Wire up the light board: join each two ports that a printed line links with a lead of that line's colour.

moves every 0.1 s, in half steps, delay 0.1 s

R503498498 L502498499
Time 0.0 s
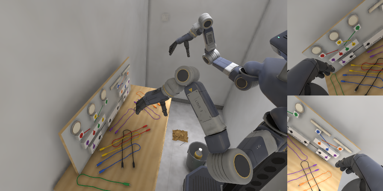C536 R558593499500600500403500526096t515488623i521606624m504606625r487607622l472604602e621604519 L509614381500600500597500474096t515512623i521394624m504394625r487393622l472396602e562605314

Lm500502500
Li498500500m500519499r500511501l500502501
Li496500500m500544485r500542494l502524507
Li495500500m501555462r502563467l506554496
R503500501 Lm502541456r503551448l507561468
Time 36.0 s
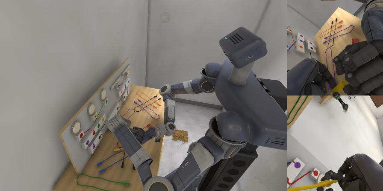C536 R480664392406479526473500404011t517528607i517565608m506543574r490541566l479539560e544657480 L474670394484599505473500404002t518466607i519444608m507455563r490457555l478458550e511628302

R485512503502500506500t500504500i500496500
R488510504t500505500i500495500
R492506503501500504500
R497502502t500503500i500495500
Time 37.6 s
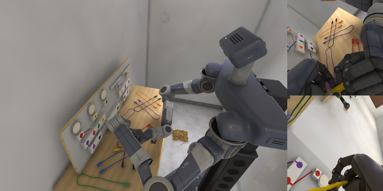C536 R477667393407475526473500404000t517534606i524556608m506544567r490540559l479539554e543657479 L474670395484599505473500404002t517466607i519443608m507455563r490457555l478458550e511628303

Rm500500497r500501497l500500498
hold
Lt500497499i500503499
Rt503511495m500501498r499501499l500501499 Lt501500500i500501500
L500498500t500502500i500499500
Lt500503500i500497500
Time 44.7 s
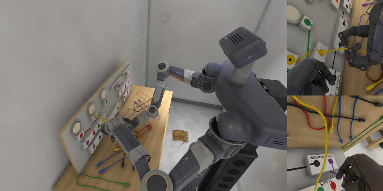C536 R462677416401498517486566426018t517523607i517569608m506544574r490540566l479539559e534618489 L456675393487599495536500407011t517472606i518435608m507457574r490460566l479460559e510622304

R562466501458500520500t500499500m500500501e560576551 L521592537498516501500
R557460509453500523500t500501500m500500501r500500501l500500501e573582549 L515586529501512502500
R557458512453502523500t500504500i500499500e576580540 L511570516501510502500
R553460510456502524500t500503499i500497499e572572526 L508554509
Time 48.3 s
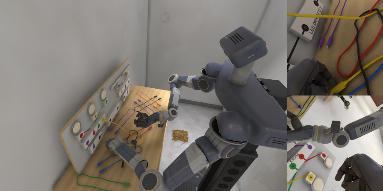C536 R487660419405481526473500404010t517529606i518565608m506543574r490540566l479539560e561648503 L455719401487599496532501405002t517467607i518443608m507457574r490460566l479460559e510645316

Lt501492496i501508496m500500497r500500497l500500498
L503496498t501489494i502511494
L503486498i502510495m500500497r500500497l501500497
L506468498500504500500m500500497r500500497
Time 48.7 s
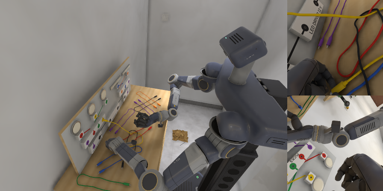C536 R487660419405481526473500404010t517529606i518565608m506543574r490540566l479539560e561648503 L455718401487599496532500405000t517466605i519444607m507457571r490460564l479460557e510645316

R503498498 L512448496500508500500m500500497r500500497l501499498
R500500490 L520428494501514497500m500500497r500500497l500500498e497468478
R498502480 L528414491501522497500m500500497r500500497l500500498e498462472
R495504462 L537404487501534494500e499464474
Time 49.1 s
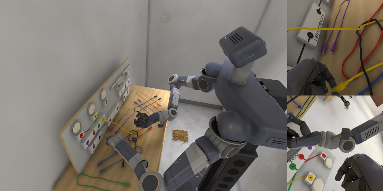C536 R487660417405481526473500404011t517529606i518565608m506543574r490540566l479539560e559650502 L458706400487599497524500403000t517465605i519444607m507457568r490460560l479460554e510638311

R491506445 L546398485500540493500m500500497r500499498l500499498e500464476
R486506431 L550396485500542493500e499464481
R486508424 L549400486500542493500e496462488
R489508428 L542414488500538493500m500499498r500499499l500499499e493468497
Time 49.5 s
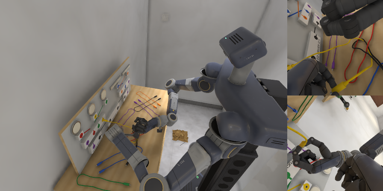C536 R484662405406481527473500404011t517529606i518565608m506543574r490540566l479539560e552658489 L467684397491600500495500400000t517465605i519444607m507457565r490460558l479459552e510630306

R489508439 L536430489498532494500e492474503
R493504459 L525452495499522496500e493482505
R497502475 L516470499501512497500m500499499r499499499l500500499e497490502
R501500487 L510484500499506498500e496496505
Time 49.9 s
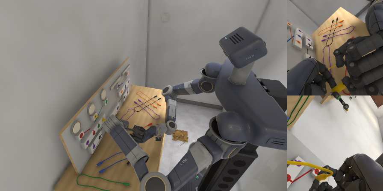C536 R482664393406481527473500404011t517529606i518565608m506543574r490540566l479539560e548661480 L474671394494600502475500403000t517465605i519444607m507456563r490459557l478458552e509626305

Le496496505
L503500501r500498499
hold
hold
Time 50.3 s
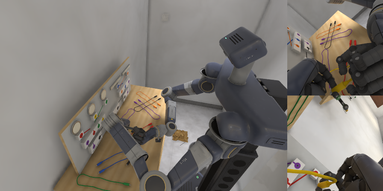C536 R481664392405481526473500404011t517529606i518565608m506543574r490540566l479539560e547661480 L474670394495600501473500404001t517465605i519444607m507455562r490457556l478458551e509625306

hold
hold
R502498503
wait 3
R498504501498500501500
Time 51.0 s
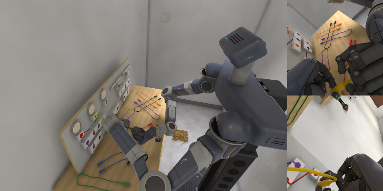C536 R481664392405481526473500404011t517529606i518565608m506543574r490540566l479539560e548661480 L474670394495600501473500404001t517465605i519444607m507455562r490457556l478458551e509626306

R491508501499500503500
R485510503
R483510504501500504500t500504500i500496500
R486510505t500505500i500495500
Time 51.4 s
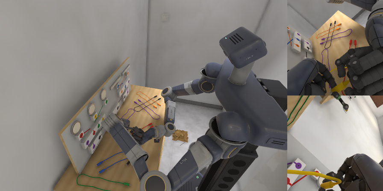C536 R479665392406480526473500404011t517529606i518565608m506543574r490540566l479539560e547661480 L474670394495600501473500404001t517465605i519444607m507455562r490457556l478458551e509626306

R491508501499502503500i501495500
R496502501i501495500
R498500501t501497500i501495500
Ri500495500
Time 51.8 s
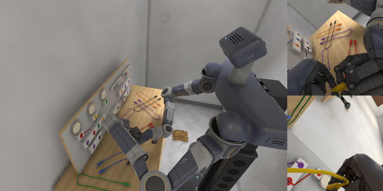C536 R477667393406478527472499404003t517533607i519559608m506543574r490540566l479539560e547662479 L474670394495600501473500404001t517465605i519444608m507455562r490457556l478458551e509625306

Rt500497500 Lt501494498i501507496
Rt500505498i500496497m500500499r500500499l500500499 Lt501497499i501505497
Rt501511496i502492495m500500497r500500497l500500497
Rt501512495i502491494
